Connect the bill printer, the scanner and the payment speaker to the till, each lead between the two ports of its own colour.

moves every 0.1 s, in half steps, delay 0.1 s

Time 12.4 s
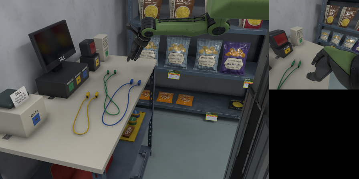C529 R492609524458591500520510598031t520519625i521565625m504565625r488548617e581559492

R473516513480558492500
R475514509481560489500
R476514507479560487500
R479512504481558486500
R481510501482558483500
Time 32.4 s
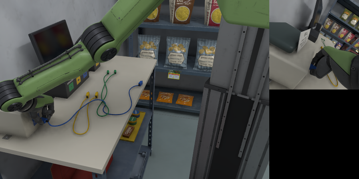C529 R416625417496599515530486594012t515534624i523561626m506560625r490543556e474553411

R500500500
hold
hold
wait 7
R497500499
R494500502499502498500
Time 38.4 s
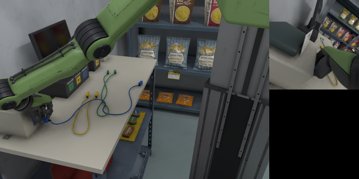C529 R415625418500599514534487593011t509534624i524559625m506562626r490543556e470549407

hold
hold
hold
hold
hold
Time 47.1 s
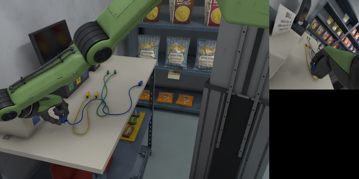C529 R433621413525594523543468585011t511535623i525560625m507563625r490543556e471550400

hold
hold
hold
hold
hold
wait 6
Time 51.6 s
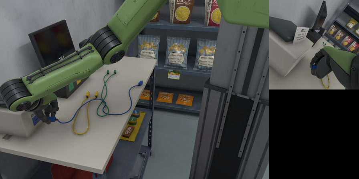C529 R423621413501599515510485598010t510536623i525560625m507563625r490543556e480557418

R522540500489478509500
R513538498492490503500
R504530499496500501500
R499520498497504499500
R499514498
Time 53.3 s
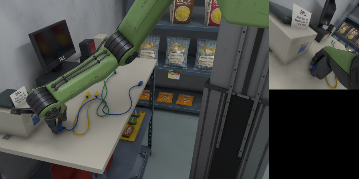C529 R427632414493599507497493600016t509534623i525563625m507567625r490543556e488562425

Rt501497500m500500501
Rt501497500m500498500
hold
Rt500498501
hold
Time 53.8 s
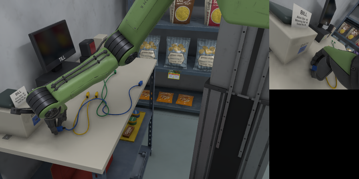C529 R427632414493599507497493600019t510531623i525565626m507566625r490543556e488562425

R500500500500498500500
R504500502498492504500
R508500504496486505500
R512500504496484505500
R512500504496486505500
R507500500497490502500t499500500
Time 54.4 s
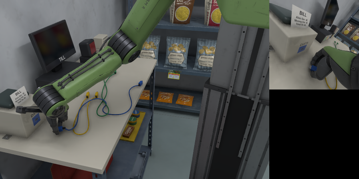C529 R428632414489599504489495599020t510530624i525565626m507566625r490543556e491562430

hold
R499500498500500500500t501500500r500499502
Rt502499500i499500500r500498504
Rt503499500
Rr500500502
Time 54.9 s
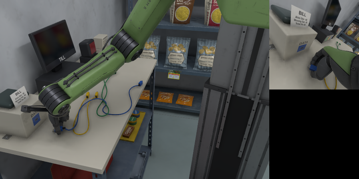C529 R429632414488599502485496599020t511530624i525565626m507565625r490542558e492562433

Rt503503501i499494500m499495500r500499507
hold
Rt502504501i499494500m500495500
Rt501499500i500499499
R500502500t502512496i499493497m500495497r500500499
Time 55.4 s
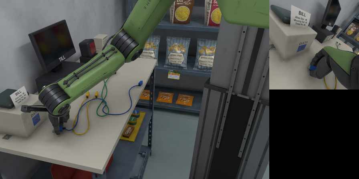C529 R429632414488599502485496599015t514531625i524561626m506561626r490540566e492562433

Rt503524491i498487495m499490495r500500497
Rt504532486i497485494m499487493
Rt504530487m499487494r500500497
Rr500500497
Ri497484494r500500497
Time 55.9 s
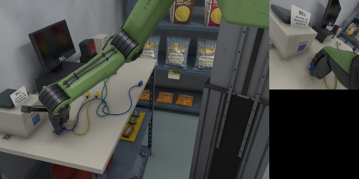C529 R429632414488599502485496599012t514533624i524559625m506560625r490540563e492562432

Rr500500497
hold
Rr500501497
hold
hold
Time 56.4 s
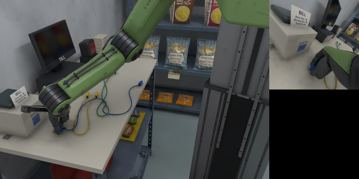C529 R429632414488599502485496599012t514533624i523560625m506560625r490540558e492562432

Rt503521493i499489496m500491496
Rt501506498i500497499m500497499
Rt500499500i500501500m500501500r500500501
Rt500498500i499502500m500502500
Rt500497500i499503500m500503500
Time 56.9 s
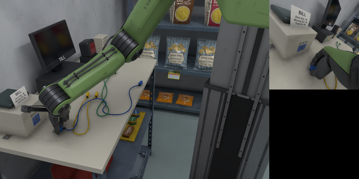C529 R429632414488599502485496599014t513531624i524561626m506561625r490541557e492562433

Rm500503500
Ri500502500
R500500500t500498500
hold
Rt500498500
hold
R503498501502496496500
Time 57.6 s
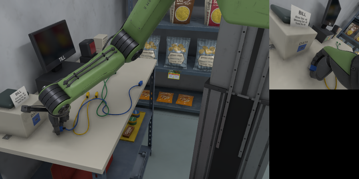C529 R429632414488599502485496599021t513528624i523564626m506565625r490541558e492562432

R504498499503492491500
R506496498505492489500t502503500i501498499m500499500r500499508
R506496498503494491500t503511498i500494498m500495498r500500506
Rt502503500i500499500m500499500r500500506
R503500501501498497500t500497501i500503501m500502501
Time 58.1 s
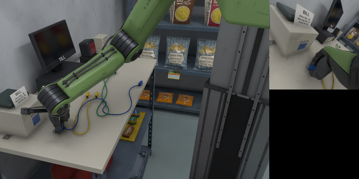C529 R430632414495600505479494598015t515532623i523562625m506563624r490540564e492562432

Rt500496501i500503500m500503501
R500500500500500500500t500497501i500502500
hold
hold
Rt500506500i500496500m500495500
hold
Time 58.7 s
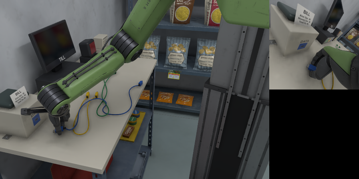C529 R430632414495600505479494598022t515528625i523565625m506565625r490540566e492562432

Rt500506500i500495500m500495500
Rt500501500i500499500m500499500
Rt501513496i499495498m500494497r500500499
Rt503525490i498490496m499489494r500500497
Rt504531486i498486495m499486493
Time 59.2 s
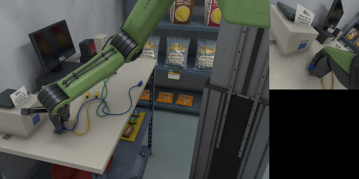C529 R430632414495600505479494598013t515533625i523562625m506561625r490540565e492562432

Ri498485495r500500497
Rt503529487i498484494m499485493r500500497
Rr500500497
Rr500500497
R500498500
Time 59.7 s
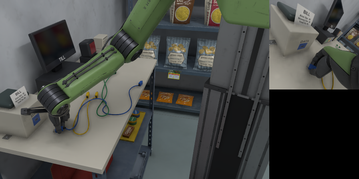C529 R430632414495600505479494598012t516534624i523562625m505561625r490540560e492562432

R500490500r500501497
R500484500501502502500
R496482501502512506500
R488484501503520508500t502529487r500501499
R486484500502526511500
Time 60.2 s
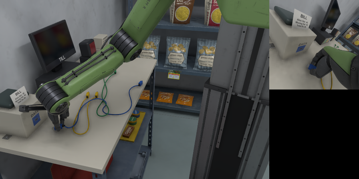C529 R429629414493600506485492599012t516534624i523562625m505561625r490541557e491562432

R487486502502528511500
R489486502502526511500
R489488502502526511500
R489490502502526511500
R490492499502528511500
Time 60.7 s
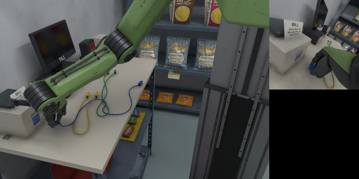C529 R426625414485598511510490599012t515534624i523562625m505561625r490542556e487561427

R492494498502528511500
R488494501502524511500
R477496506502514506500
R467500512
R469502511499500498500
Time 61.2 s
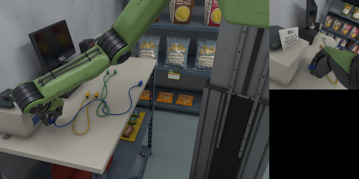C529 R421624415480597516530490595012t515534624i523562625m505561625r490542556e483559421

R477500506
R488500501
hold
R501500502
hold
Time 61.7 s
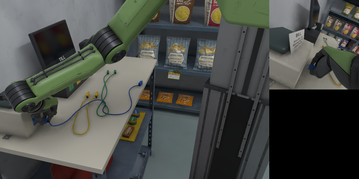C529 R417624416481597515529491595012t515534624i523562625m505561625r490542556e479557418

hold
hold
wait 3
R494500499501502497500t501528487m501486494r499501499
R490500499498504494500
R489498498
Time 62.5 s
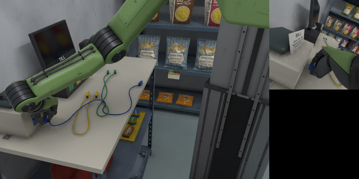C529 R417624417482597515530490595012t515534624i523561625m506561625r490543556e479557418

R493498500
hold
Rt505529488m498485493
hold
hold
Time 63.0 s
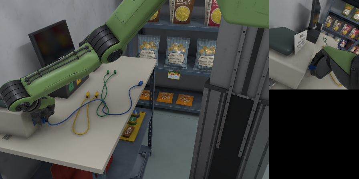C529 R415624417484598515530490595012t513534624i523560625m507562625r489543555e477555416

R500500500
R498502501
R497500502
R497500502
R496500501t506529487
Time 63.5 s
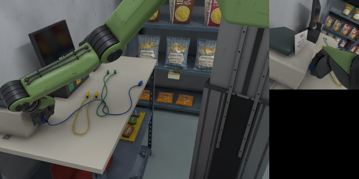C529 R415625417484598515530491595012t513534624i523560625m507562625r489543555e477555415

R494500502
R496498501500500500500
hold
R494500499
Rt508529487m499484492
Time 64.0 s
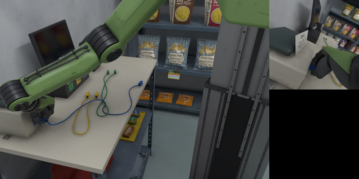C529 R415625417484598515530490595012t512534624i523560625m507562625r489543555e477555415

hold
hold
R501498497
R505498497
R505498497
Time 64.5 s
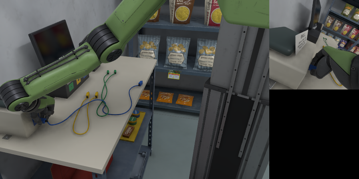C529 R415624417484598515531491595012t514534624i523560625m507561625r489543555e477555415

R502498499
hold
R496500501
R494500502
hold
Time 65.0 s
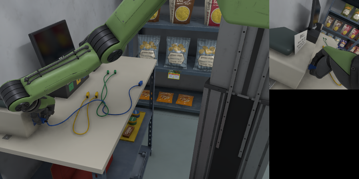C529 R415624416484598515531491595012t516534624i524561625m507561625r489543555e477555415

R494498502
R492500503
hold
hold
hold
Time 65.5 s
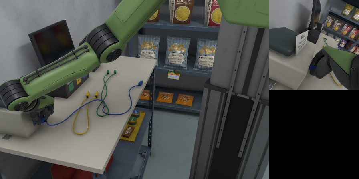C529 R414624417485598515531491595012t515534624i523561625m507561625r489543555e476555415

R501498497
R508498494
R507498496
hold
R497498499
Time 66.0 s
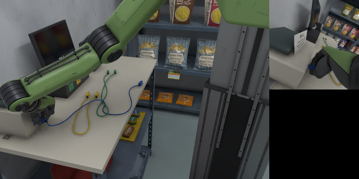C529 R415624416484598515531490595012t516534624i523561625m507560625r489543555e477556416

hold
R496500501
R494500502
R492498503
R492498503
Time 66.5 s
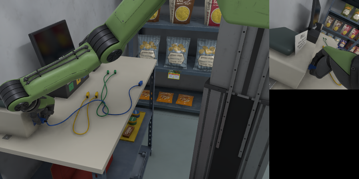C529 R415624416484598515531490595012t516534624i523561625m507560625r489543555e477555415

hold
hold
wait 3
R493500500
R491500501498500501500
R490500499
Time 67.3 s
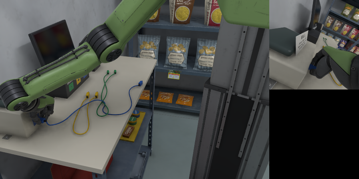C529 R414624417485598515531491595012t516534624i523561625m507560625r489543555e476555415

R490500499
hold
R491500501
hold
hold
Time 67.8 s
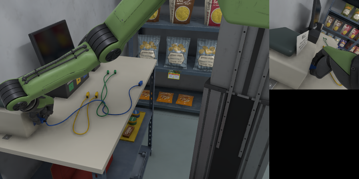C529 R414624417485598514531491595012t516534624i523561625m507561625r489543555e476554414

R488498501t506539479i497479491m498481490
R484500501t506541477i497478490m498480489
R482500502498500501500t507541477
R479498502
R474498498497498502500
R474498498t507541476i493480491
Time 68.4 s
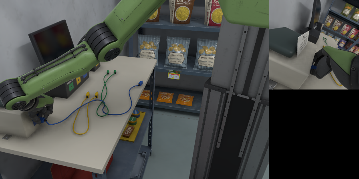C529 R414624417486598514532491594011t514535624i527560625m508562625r489543555e475554413

R473498496497496502500
R472498497
hold
R474498498
hold
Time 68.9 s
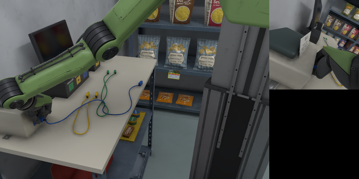C529 R412624417486598513532492595011t512536623i525561625m509563625r489543555e474553412

hold
R486498497t505525489i497487495m497486494
R498498497502496503500t501505498i499498499m499497499
R502498496t500499500i500501500m501501500
R508500497503498501500t500497500i501501500m501502500
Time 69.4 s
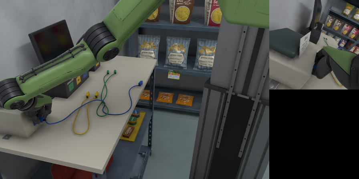C529 R412624417485598514531491595013t512535623i525563625m508564626r489543555e475553413

R509498499t500497500i501502500m501503500
R507496500t500492500i500505499m500505499r500499502
R504488499502500499500t502491501i499507500m499504500r500499505
R508478497503500498500i499503500m498502500
R517474493504498499500t502497501m498500500r501499505
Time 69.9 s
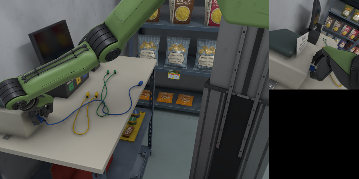C529 R414622417485598516530489595029t513526624i525570625m508570625r489542559e476554415

R528474491506496501500i499499500r501499505
R537474490505496504500r500499505
R539474491505496504500t501500500r500499503
R538482492501492512500
R538488492495486518500
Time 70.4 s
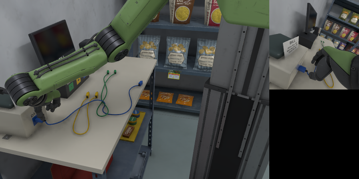C529 R422615415482596519527486595030t515524624i524570625m506570625r490540565e481557422

R542490491492484520500
R546488489491486518500
R541490490491490516500
R531492492492494510500
R516496494496498505500
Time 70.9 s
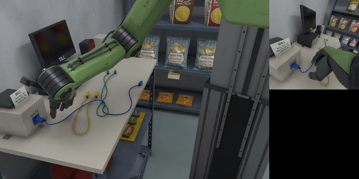C529 R432612412464593509517497599030t515524624i524570625m506570625r490540566e491560437

R505500497
hold
hold
hold
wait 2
Rt499496500i497495500m498495500r500498505
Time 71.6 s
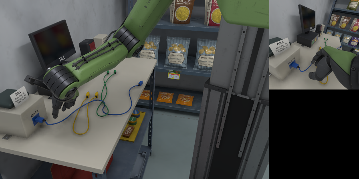C529 R433612412463592508517498599030t515524624i524570625m506570625r490540566e493560438

Rr499502510
Rr499502510
Rm499499500r500501508
Rt500499500r500499506
Rr500499505
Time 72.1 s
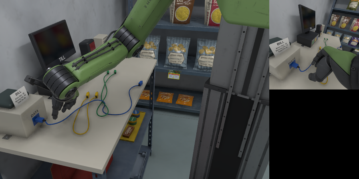C529 R433612412463592508517498599029t514520624i521565625m504565625r490541578e493560438

Rr500499505
Rr500499505
Rr500499505
Rr500499505
Rr500500505
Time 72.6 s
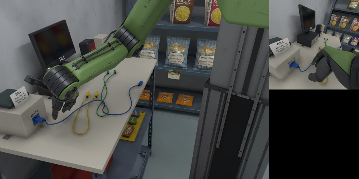C529 R433612412463592508517498599030t514520624i521565625m504565625r489539587e493560438

Rr500500505
Rr500500505
Rr500500505 B500500496
Rr500500505 B500500489
Rr500501505 B500500479
Rr500501505 B500500470
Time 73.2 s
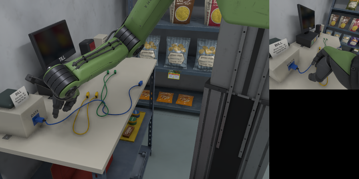C529 R434612414463592509519498598030t514520624i521565625m504565625r490539597e493560439

R501500502r500502505 B500500461
Rr500502505 B500500454
Rr500502505 B500500447
Rr500502505 B500500441
R501500502r500502505 B500500435
